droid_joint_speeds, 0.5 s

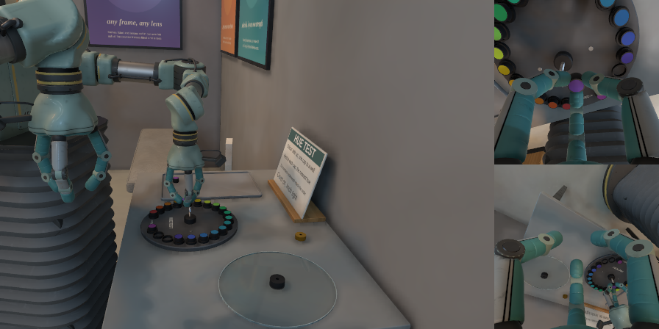R joints 96 67 -73 127 -125 135 85, 361 -322 254, 0 0 -100, -30 95 0, 39, tips 0 -28 147, 24 14 147, -24 14 147. L joints 88 15 -98 100 -124 99 -12, 458 12 89, 0 0 -100, 40 -92 0, 16, tips 0 16 146, 14 -9 146, -13 -8 146. Torso joints 257. Base. Camera 676 -838 491, -7 94 -33, 99 9 5

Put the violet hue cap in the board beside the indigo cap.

[0.01, -0.01, 0.00, 0.00, 0.00, 0.01, 0.00, 0.72, 0.000, 0.000, 0.000, 0.000, 0.000, 0.000, 0.000, 0.000, 0.000, -0.15, -0.30, -0.02, -0.17, -0.12, -0.02, 0.16, 1.00, 0.000, 0.000, 0.000, 0.000, 0.000, 0.000, 0.000, 0.000, 0.000, -0.003, 0.000, 0.000, 0.000]
